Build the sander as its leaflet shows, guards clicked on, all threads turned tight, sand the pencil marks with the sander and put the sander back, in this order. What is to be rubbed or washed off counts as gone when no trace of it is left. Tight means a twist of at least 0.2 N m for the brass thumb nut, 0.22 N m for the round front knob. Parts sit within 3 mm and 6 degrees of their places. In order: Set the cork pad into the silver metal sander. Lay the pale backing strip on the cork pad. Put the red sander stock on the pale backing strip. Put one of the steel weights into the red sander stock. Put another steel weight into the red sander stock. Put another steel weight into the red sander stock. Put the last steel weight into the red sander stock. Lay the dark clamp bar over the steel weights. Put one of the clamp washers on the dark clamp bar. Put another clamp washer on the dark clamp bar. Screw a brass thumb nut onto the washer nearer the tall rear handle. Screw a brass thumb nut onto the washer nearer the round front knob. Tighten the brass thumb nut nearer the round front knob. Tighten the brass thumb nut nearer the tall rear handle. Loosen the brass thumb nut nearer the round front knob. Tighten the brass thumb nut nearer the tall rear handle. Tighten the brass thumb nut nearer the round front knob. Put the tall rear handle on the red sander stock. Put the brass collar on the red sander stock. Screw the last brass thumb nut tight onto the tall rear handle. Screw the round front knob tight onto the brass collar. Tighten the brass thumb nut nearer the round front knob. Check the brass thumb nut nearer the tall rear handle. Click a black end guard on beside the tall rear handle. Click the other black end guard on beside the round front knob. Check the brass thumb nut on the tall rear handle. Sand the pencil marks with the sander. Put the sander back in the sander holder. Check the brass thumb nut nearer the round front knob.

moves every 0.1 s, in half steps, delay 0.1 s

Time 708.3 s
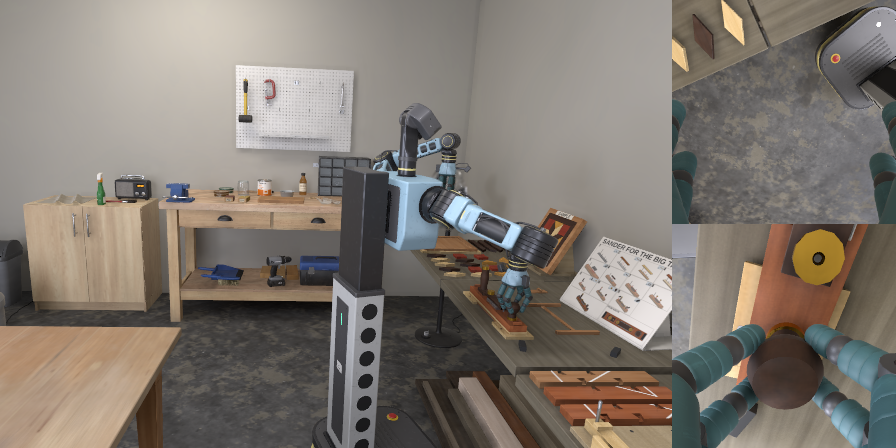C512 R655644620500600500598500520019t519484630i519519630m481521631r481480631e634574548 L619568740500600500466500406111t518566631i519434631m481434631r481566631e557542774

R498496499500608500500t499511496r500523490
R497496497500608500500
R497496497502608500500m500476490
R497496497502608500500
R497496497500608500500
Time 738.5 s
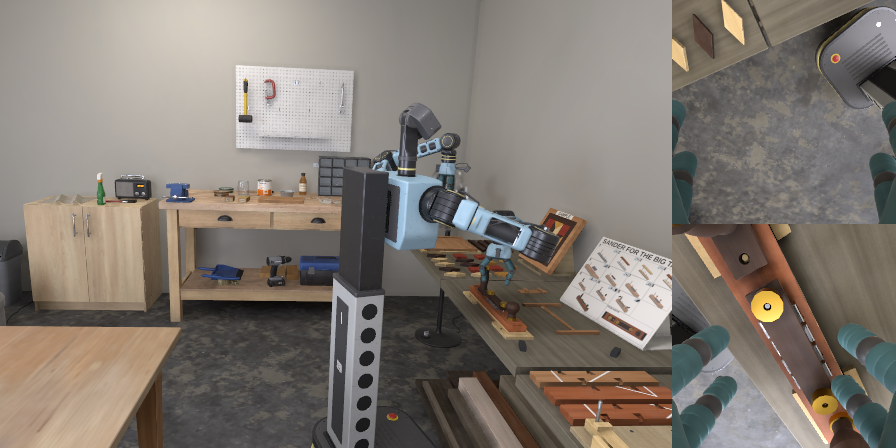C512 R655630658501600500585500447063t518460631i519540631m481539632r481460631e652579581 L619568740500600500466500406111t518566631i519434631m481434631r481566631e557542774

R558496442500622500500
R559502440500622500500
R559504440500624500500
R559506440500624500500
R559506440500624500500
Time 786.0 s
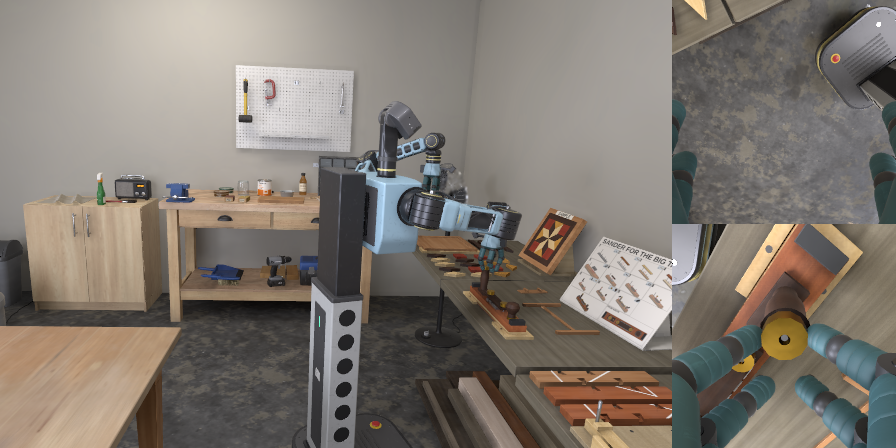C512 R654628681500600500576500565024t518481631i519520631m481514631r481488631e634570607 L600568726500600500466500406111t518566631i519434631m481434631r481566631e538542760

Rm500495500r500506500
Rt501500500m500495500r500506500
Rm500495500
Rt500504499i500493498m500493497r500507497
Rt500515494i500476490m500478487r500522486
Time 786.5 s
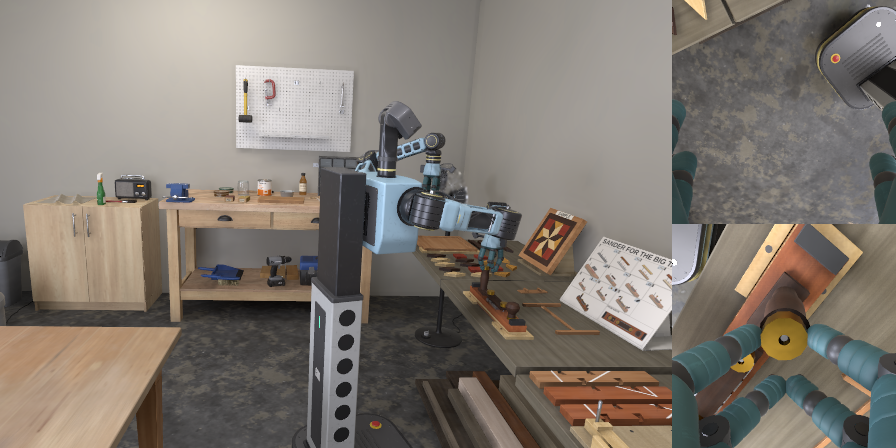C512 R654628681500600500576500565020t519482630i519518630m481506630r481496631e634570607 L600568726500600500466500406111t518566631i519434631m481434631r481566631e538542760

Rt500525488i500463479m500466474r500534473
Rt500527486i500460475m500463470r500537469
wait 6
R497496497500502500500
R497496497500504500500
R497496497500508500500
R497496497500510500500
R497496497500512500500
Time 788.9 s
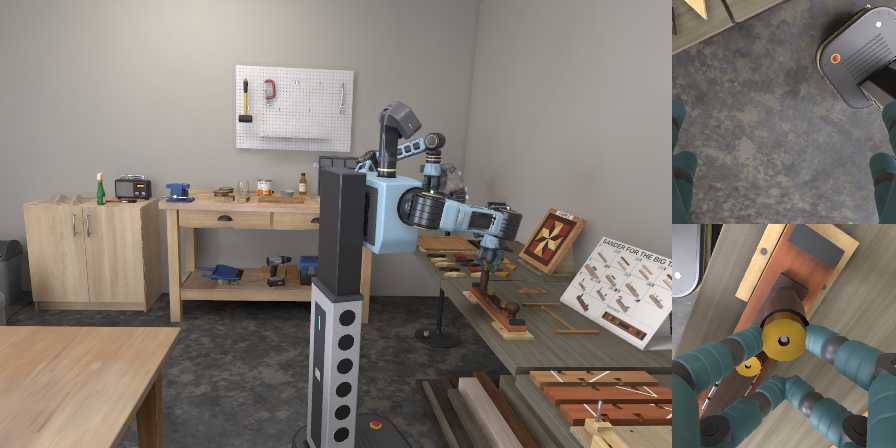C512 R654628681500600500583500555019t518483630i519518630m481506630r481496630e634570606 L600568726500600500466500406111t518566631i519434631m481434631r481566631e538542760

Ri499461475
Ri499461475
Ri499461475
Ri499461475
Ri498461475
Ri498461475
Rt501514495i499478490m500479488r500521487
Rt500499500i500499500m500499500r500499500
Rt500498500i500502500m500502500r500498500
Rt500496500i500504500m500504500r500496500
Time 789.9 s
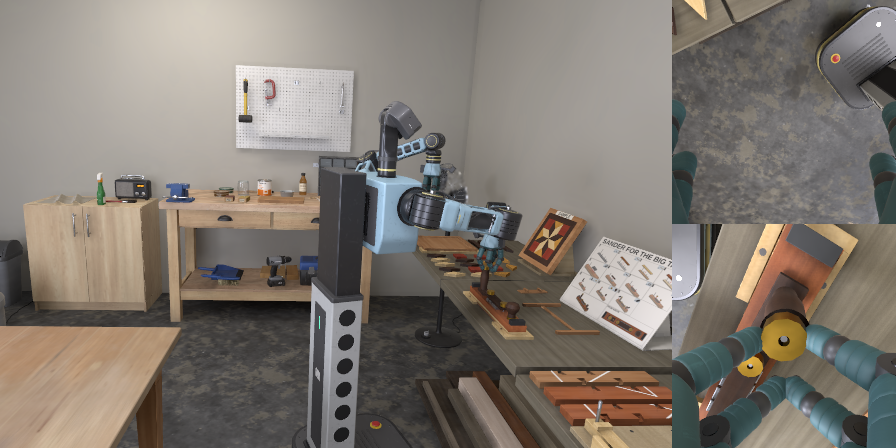C512 R653628681500600500585500553021t518481630i519519631m481507631r481494631e634570607 L600568726500600500466500406111t518566631i519434631m481434631r481566631e538542760

R499498496t500491500i500509500m500515500r500487500
Rt501490501i500510500m500516500r500483500
Rt501495501i500505500m500514500r500484500
Rt501501501i500499500m500508500
hold
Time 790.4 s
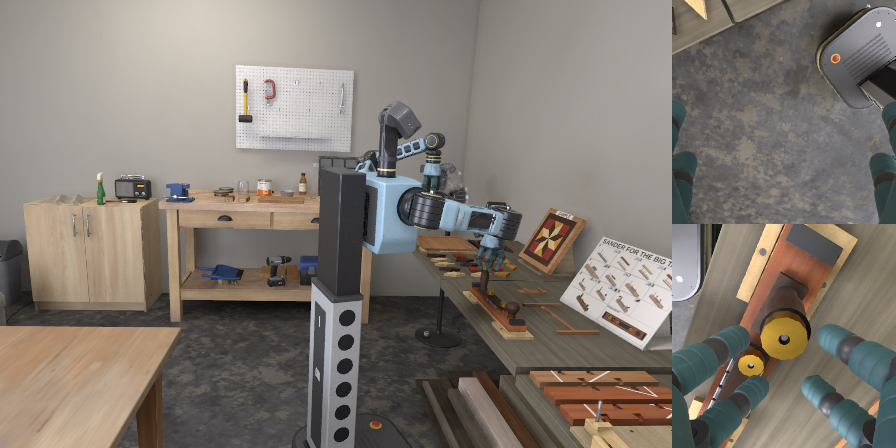C512 R654628681500600500585500553040t518472631i519528631m481522631r481478631e634570606 L600568726500600500466500406111t518566631i519434631m481434631r481566631e538542760

hold
hold
hold
R499490496t500488500i500512500m500512500r500488500
R499478496t500479500i500521500m500521500r500479500
R499460496m500520500
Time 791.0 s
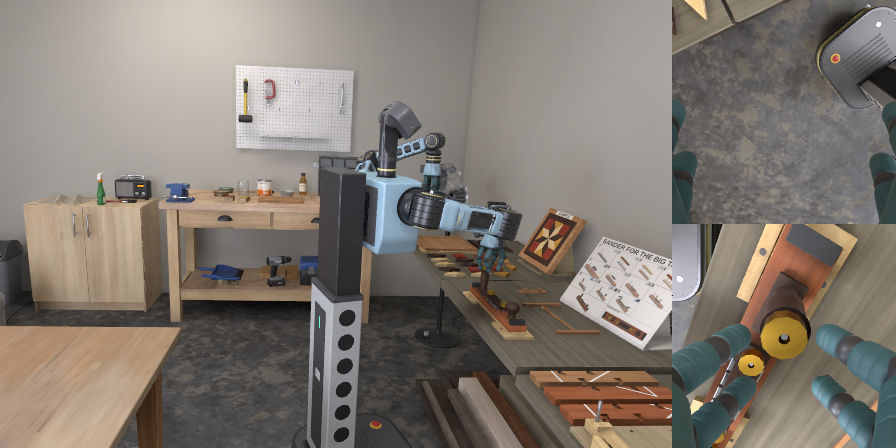C512 R654627681500600500585500553052t519465632i519533631m481533631r481467631e634570606 L600568726500600500466500406111t518566631i519434631m481434631r481566631e538542760

R501452494500502500500
R508468475500514500500
R519496452500526500500
R523528420500544502500
R520550396500554502500
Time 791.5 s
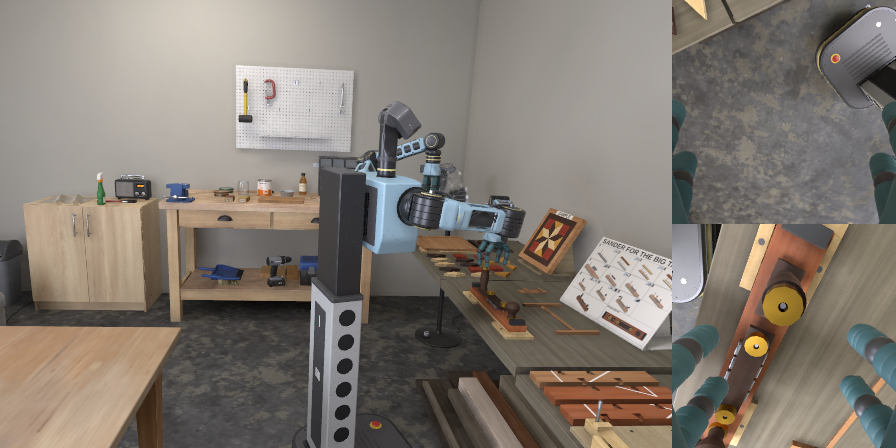C512 R656623675500600500591500542076t519454631i519546631m481546631r481455631e636568601 L600568726500600500466500406111t518566631i519434631m481434631r481566631e538542760

R501564388500558502500
R482566395500554500500
R473558414500542500500e496538417
R472544437500530500500
R480528462499518502500
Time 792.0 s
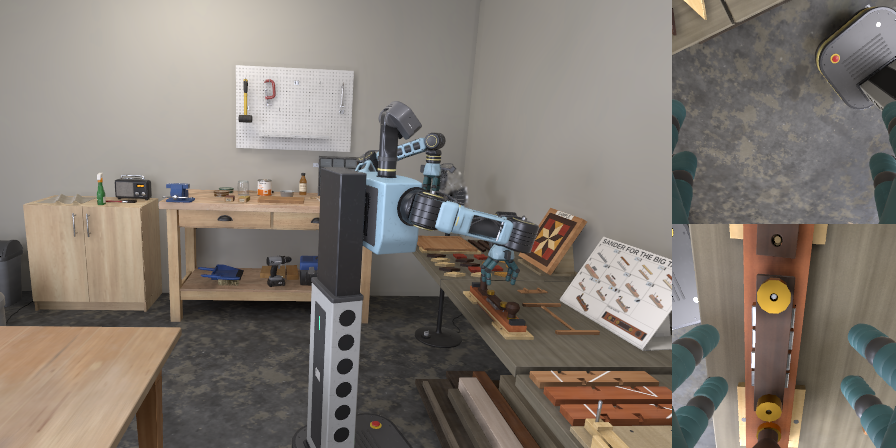C512 R654635656501600501599499510076t519454631i519546631m481546631r481455631e637575581 L600568725500600500466500406111t518566631i519434631m481434631r481566631e538542760

hold
hold
hold
R498498499500500500500
hold
hold
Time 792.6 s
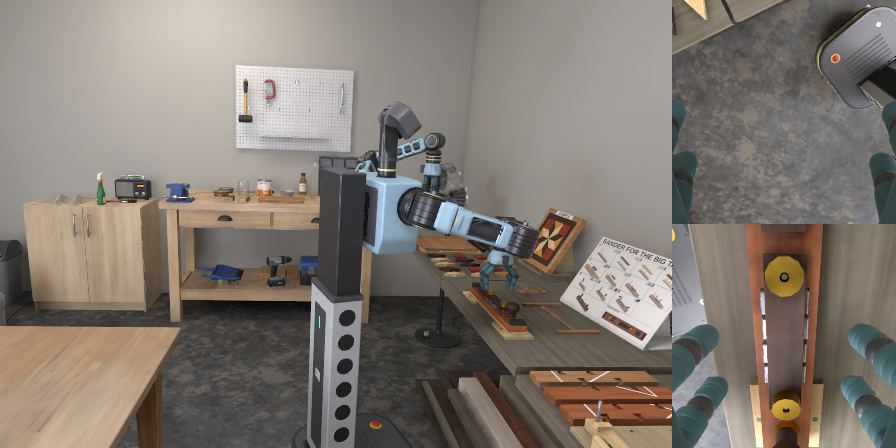C512 R653637654500600500600500506076t519454631i519546631m481546631r481455631e636576579 L600568725500600500466500406111t518566631i519434631m481434631r481566631e538542760

R500522498
R500544498
R500560498
R500562498
R500560498
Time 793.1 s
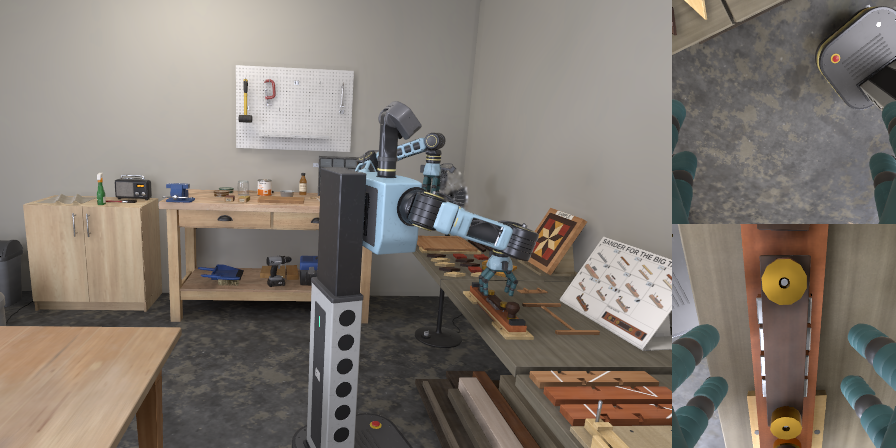C512 R653645654499600500600501506076t519454631i519546631m481546631r481454631e636579580 L600568725500600500466500406111t518566631i519434631m481434631r481566631e538542760

R498556499
R498552499
R498546500501500498500
R500532498
hold
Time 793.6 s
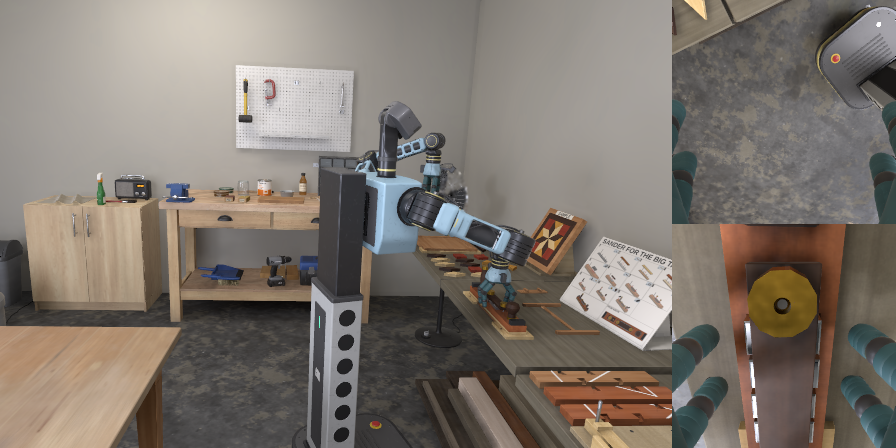C512 R653655654500600500600500506076t519454631i519546631m481546631r481454631e634583582 L600568725500600500466500406111t518566631i519434631m481434631r481566631e538542760

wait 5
R498500499
hold
hold
Rt500504500i500495500m500495500r500506500
hold
Rt500504500i500495500m500495500
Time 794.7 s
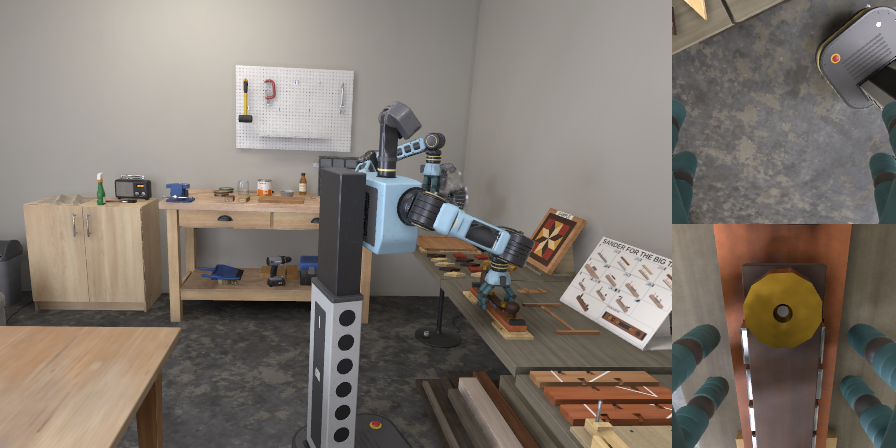C512 R653656654500600500600500506070t519457631i519543631m481543631r481458631e634584582 L600568725500600500466500406111t518566631i519434631m481434631r481566631e538542760

Rt500504500i500495500m500495500r500505500
Rt500504500i500495500m500495500r500505500
Rt500504500i500495500m500495500r500505500
Rt500505500i500495500m500495500r500505500
Rt500505500i500495500m500495500r500505500
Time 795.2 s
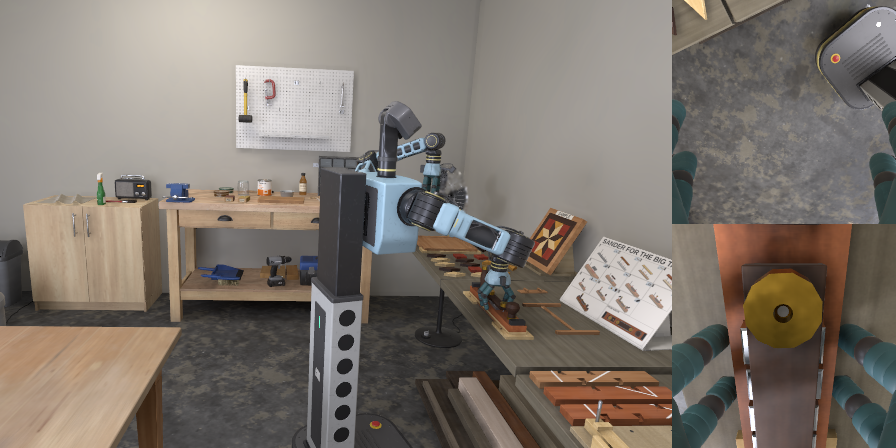C512 R653656654500600500600500506059t519462631i519537631m481537631r481464631e634584582 L600568725500600500466500406111t518566631i519434631m481434631r481566631e538542760

Rt500505500i500495500m500495500r500501500
Rt500501500i500500501m500501500
Rt500511498i500483497m500483497r500518497
Rt500523494i500466490m500466490r500535490
Rt500531489i500454480m500453480r500546480
Rt500530490
hold
R500498500r500544481
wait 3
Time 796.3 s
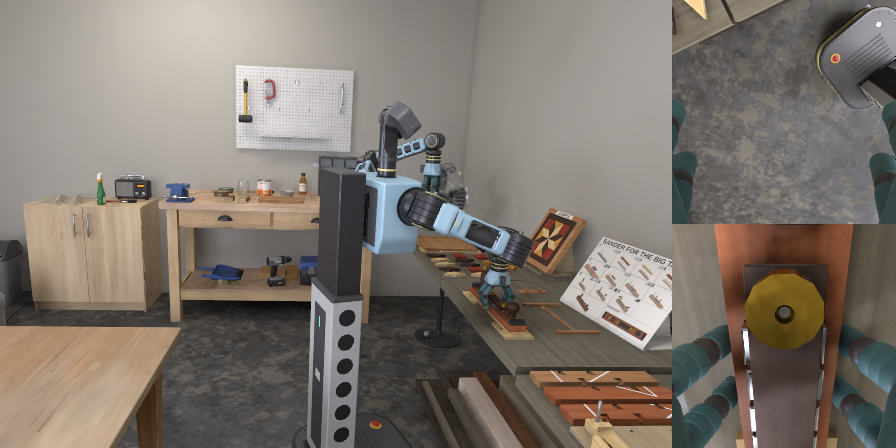C512 R653656654500600500600500506051t519467630i519534631m481534631r481467631e634584582 L600568725500600500466500406111t518566631i519434631m481434631r481566631e538542760

R500494500
R500488498
R500478498
R500468498
R500454500
R497444495
R490432469500510500500
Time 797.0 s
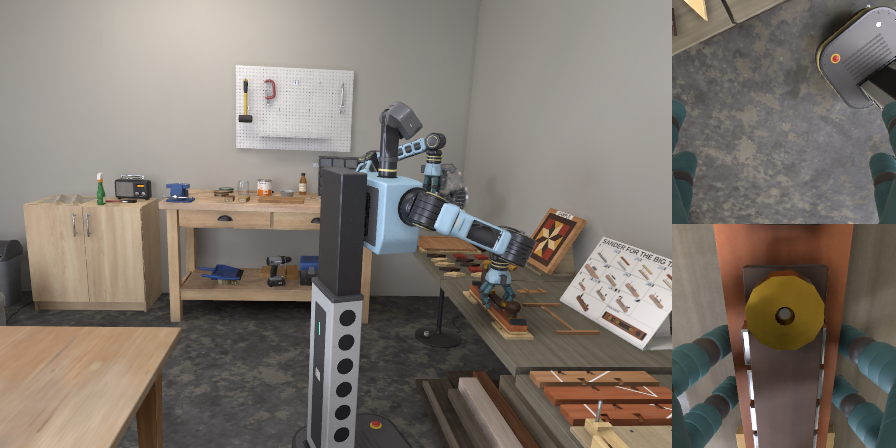C512 R653653654500600500600500506051t519467630i519534631m481534631r481467631e635582581 L601568726500600500466500406111t518566631i519434631m481434631r481566631e538542760

R483434438500522500500
R476432405500534500500
R471434384500542500500
R468432370498546500500
R467430366498548500500
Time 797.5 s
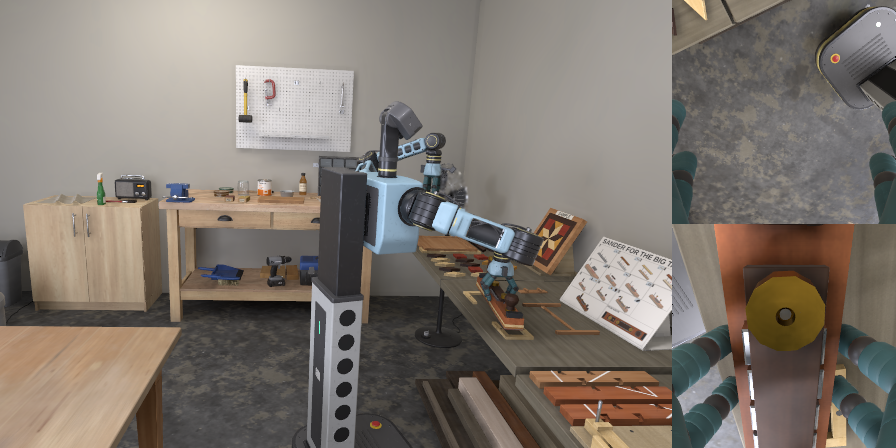C512 R650642640500600501599500488051t519467630i519534631m481534631r481467631e633577562 L601568725500600500466500406111t518566631i519434631m481434631r481566631e538542760

R467430366499548502500
R466432370499546502500
R470442388497540503500
R476452411496532501500
R482468445496520501500
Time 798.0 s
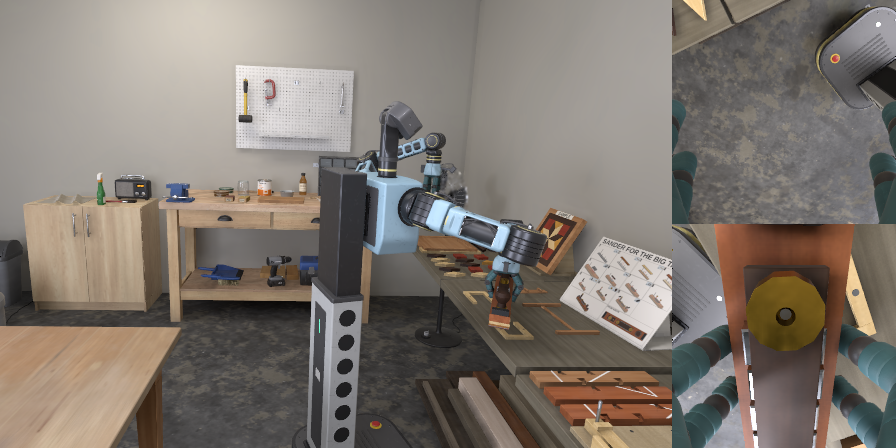C512 R644631615500600502591500459051t519467630i519534631m481534631r481467631e622569540 L601568725500600500466500406111t518566631i519434631m481434631r481566631e538542760

hold
hold
R498490499498502500500
hold
hold
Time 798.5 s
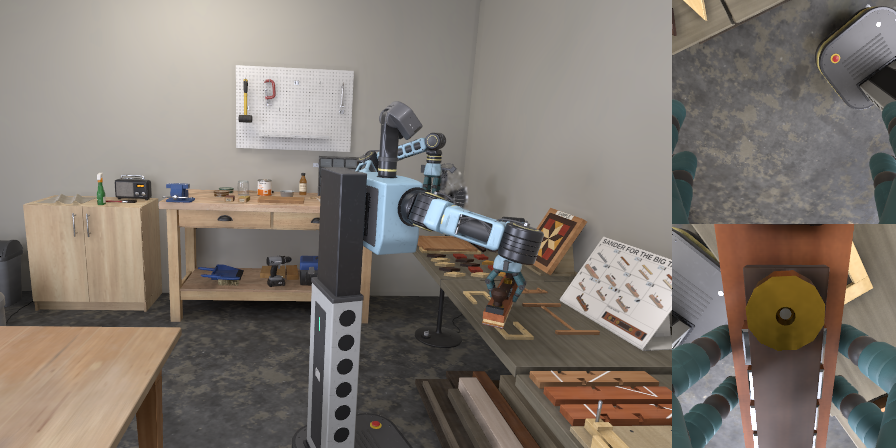C512 R643629610500600500588500453051t519467630i519534631m481534631r481467631e619568537 L601568725500600500466500406111t518566631i519434631m481434631r481566631e538542760

hold
B499501500
B497504498
B494509496
B491514494
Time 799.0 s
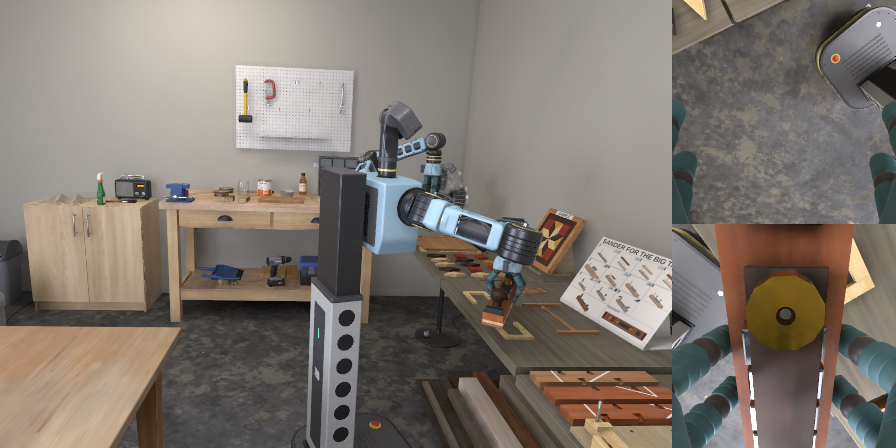C512 R642629610500600501588500452051t519467630i519534631m481534631r481467631e617568538 L600568725500600500466500406111t518566631i519434631m481434631r481566631e537542761

B488519492
R493486504 B486523490
B483527489
B480531487
R496490501 B477536485
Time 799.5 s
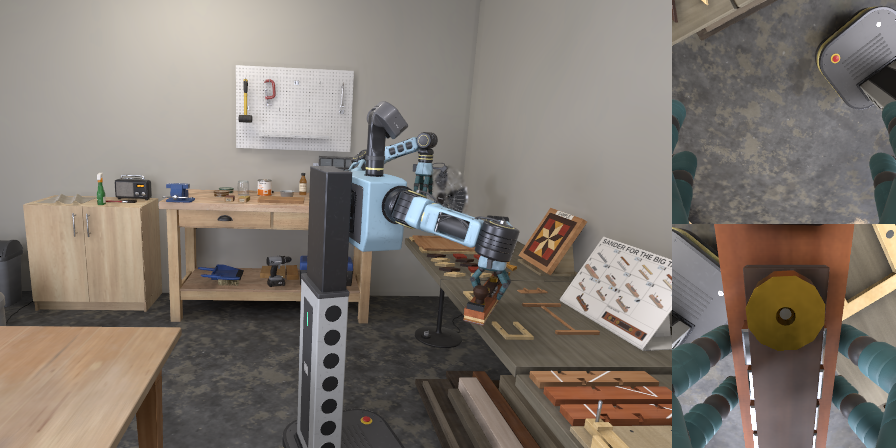C512 R629629615500600500586500449051t519467630i519534631m481534631r481467631e602568544 L591568732500600500463500407111t518566631i519434631m481434631r481566631e530542769

B475540483
B473543482
B471546480
B469550479
B467553478
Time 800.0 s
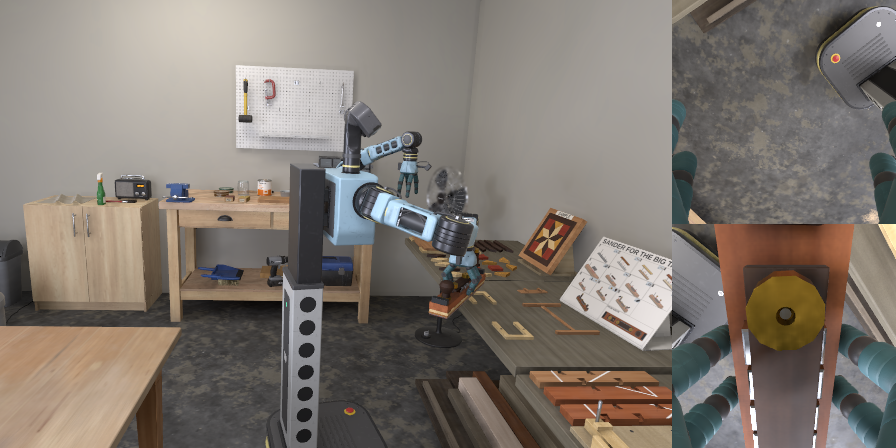C512 R605630625500600500582500443051t519467630i519534631m481534631r481467631e574568556 L576568744500600500456500410111t518566631i519434631m481434631r481566631e518542786

B466556477
B464558475
B463560474
B462562474
B461564474
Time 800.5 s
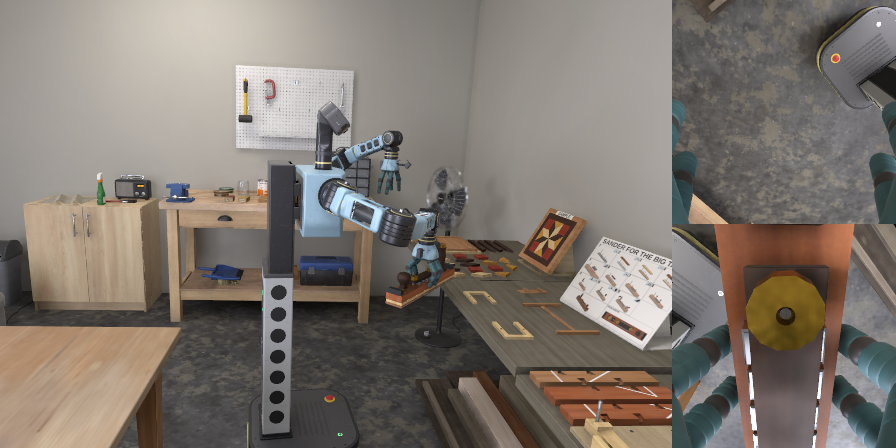C512 R576629641500600500577500436051t519467630i519534631m481534631r481467631e539568575 L558568762500600500448500414111t518566631i519434631m481434631r481566631e504542809

B460565473
B459566472
B459566472
B459566472
B460566473
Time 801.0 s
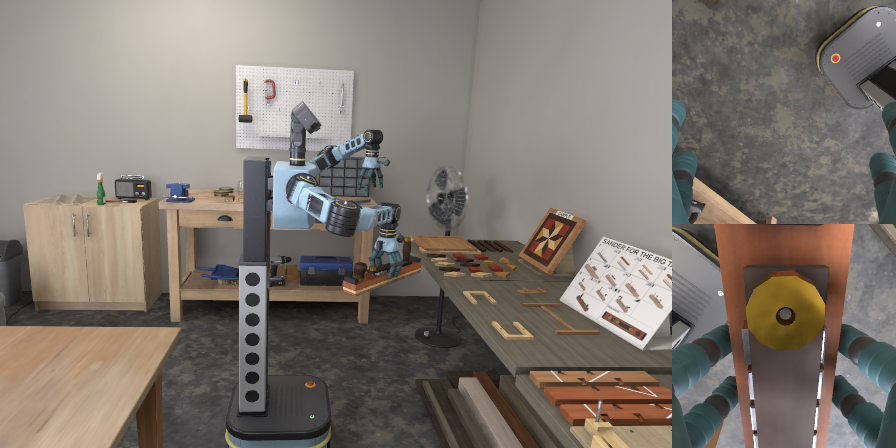C512 R545629662500600500570500429051t519467630i519534631m481534631r481467631e501568600 L539568785500600500440500420111t518566631i519434631m481434631r481566631e490542836

B460565473
B461564473
B461563473
B462562474
B463560475
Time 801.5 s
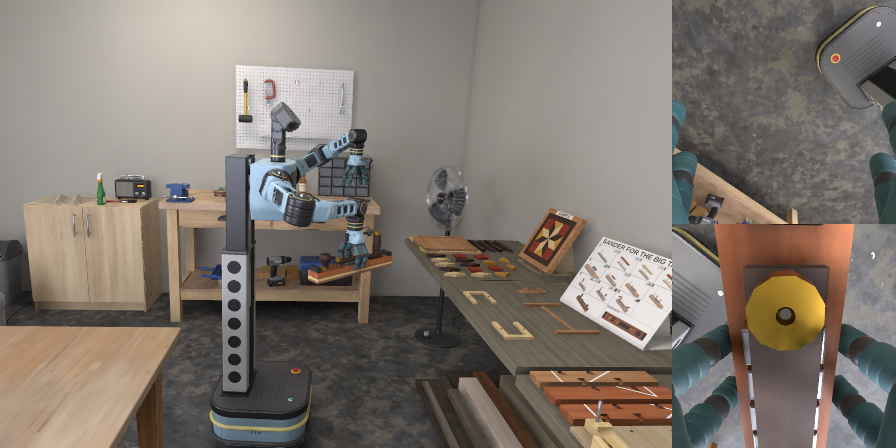C512 R517630685500600500563500422051t519467630i519534631m481534631r481467631e467569627 L523568808500600500432500426111t518566631i519434631m481434631r481566631e479542864

B465557476
B466555477
B468552478
B469549479
B471546481
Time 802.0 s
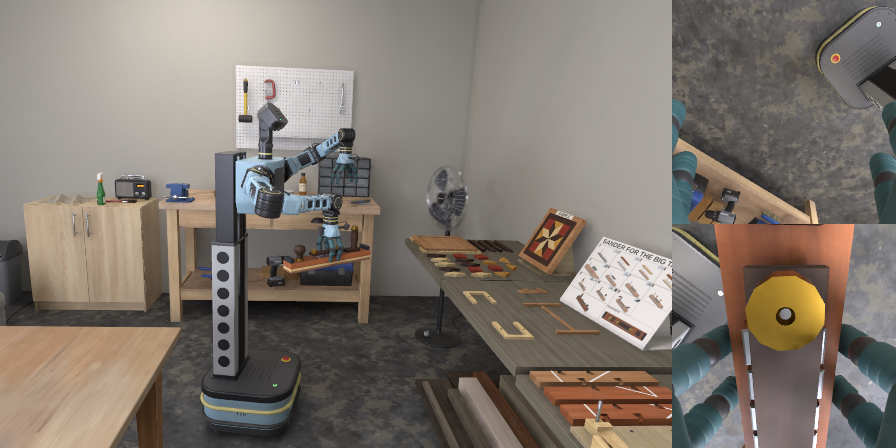C512 R496629707500600500556500417051t519467630i519534631m481534631r481467631e441569653 L512568829500600500427500432111t518566631i519434631m481434631r481566631e473542888

B473542482
B476538484
B479534485
B481531487
B484526489
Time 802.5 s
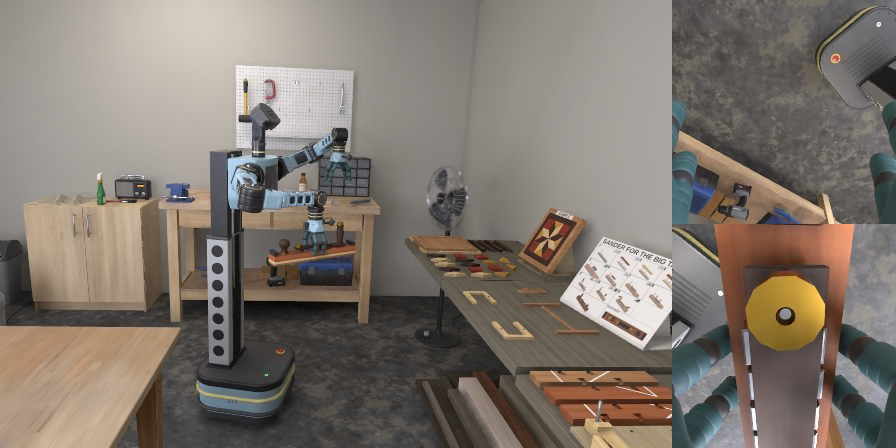C512 R482629723500600500551500414051t519467630i519534631m481534631r481467631e424569673 L505568843500600500423500437111t518566631i519434631m481434631r481566631e469542905

B486522491
B489517493
B492512495
B495507497
hold
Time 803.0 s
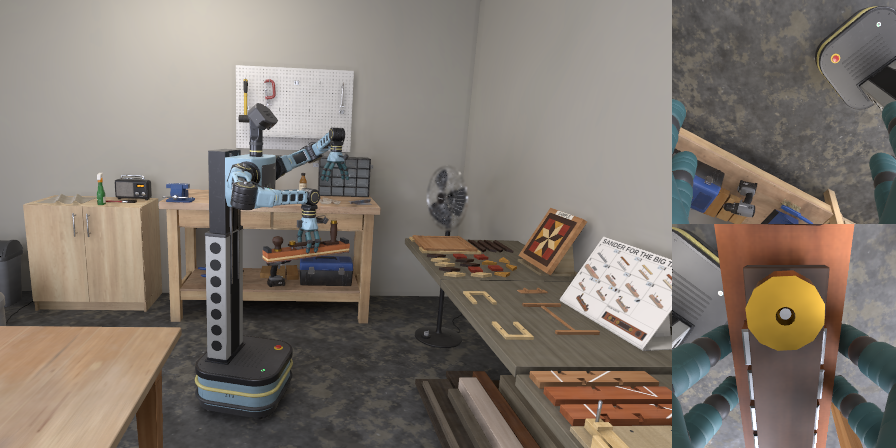C512 R476629730500600500549500413051t519467630i519534631m481534631r481467631e417569681 L502568850500600500421500438111t518566631i519434631m481434631r481566631e468542912

hold
hold
hold
hold
hold
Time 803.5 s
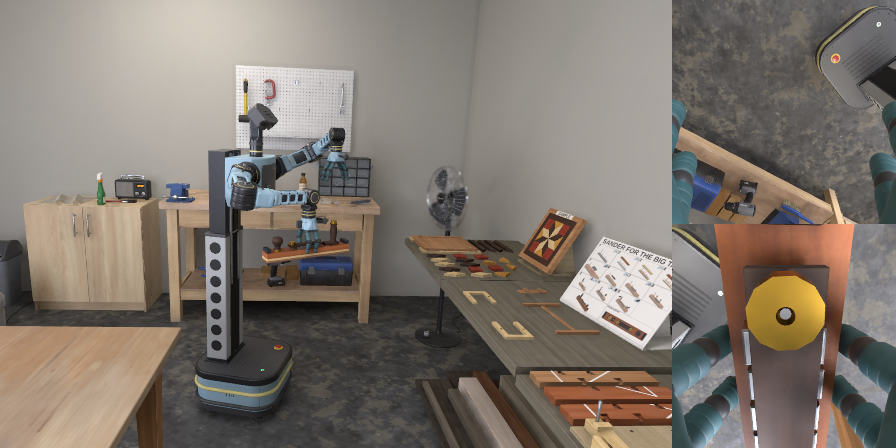C512 R476630730500600500549500413051t519467630i519534631m481534631r481467631e417568681 L502568850500600500421500438111t518566631i519434631m481434631r481566631e468542912

hold
hold
hold
R501488504500514500500
R501490506500528500500
R506490507498546500500
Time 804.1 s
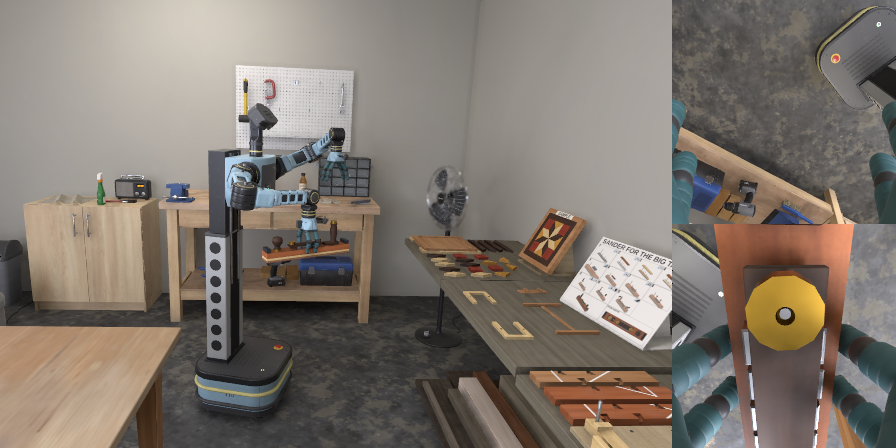C512 R476630730500600501544500410051t519467630i519534631m481534631r481467631e417569681 L502568850500600500421500438111t518566631i519434631m481434631r481566631e468542912

R508492506498556500500
R510492506498562500500
R510492506500564500500
R508492506500564500500
R508492506500564500500
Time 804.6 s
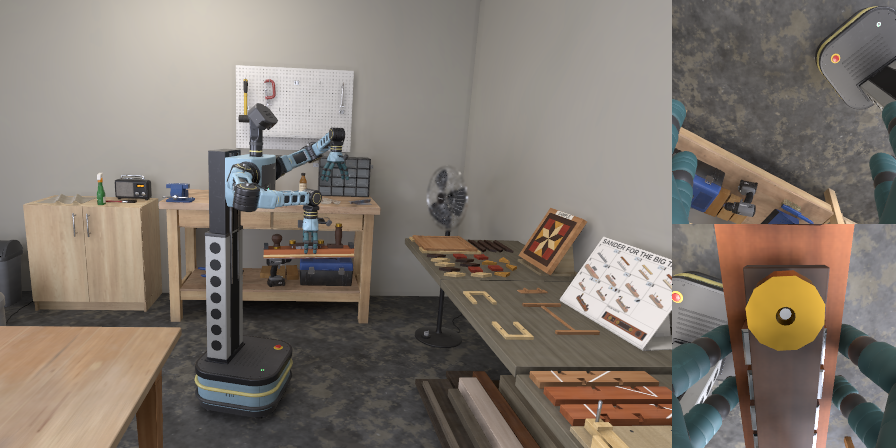C512 R479630731500600500505500400051t519467630i519534631m481534631r481467631e420570682 L502568850500600500421500438111t518566631i519434631m481434631r481566631e468542912

R504490507498564500500
R501488506498562500500
R488480503500554500500
R477474499500542500500
R475476498500526500500
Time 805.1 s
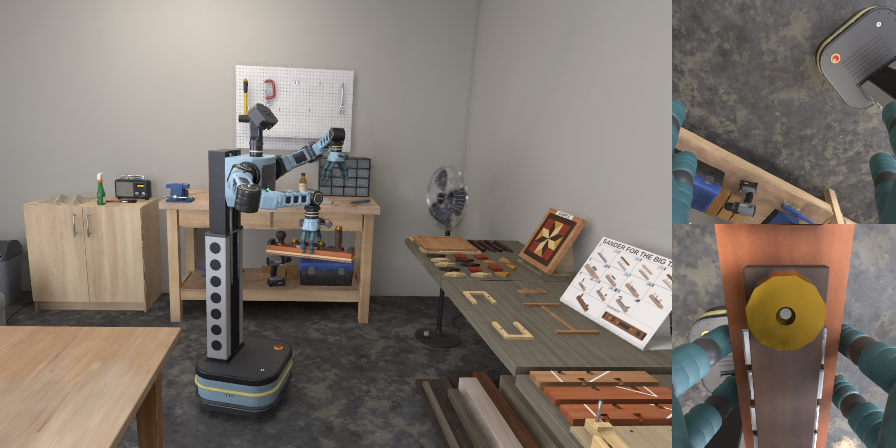C512 R479630731500600500465500406051t519467630i519534631m481534631r481467631e420570682 L502568850500600500421500438111t518566631i519434631m481434631r481566631e468542912

R482480500
hold
hold
hold
hold
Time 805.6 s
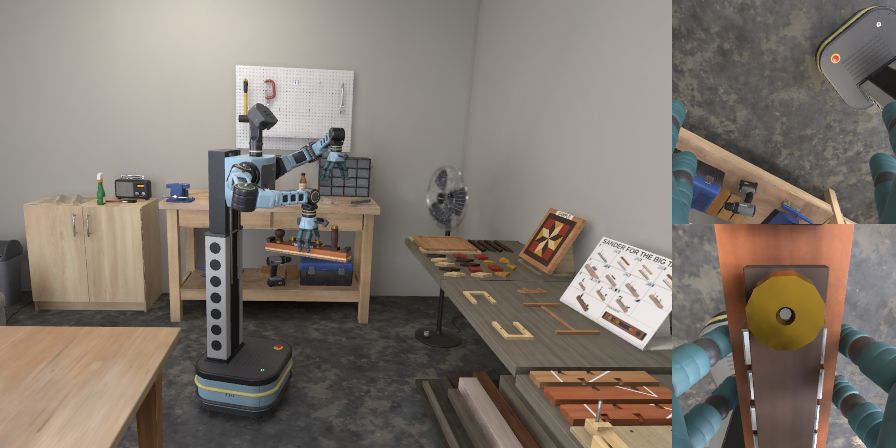C512 R477629731500600500460500408051t519467630i519534631m481534631r481467631e418570682 L502568850500600500421500438111t518566631i519434631m481434631r481566631e468542912

hold
R497488503500502500500
R495486505
hold
hold
hold
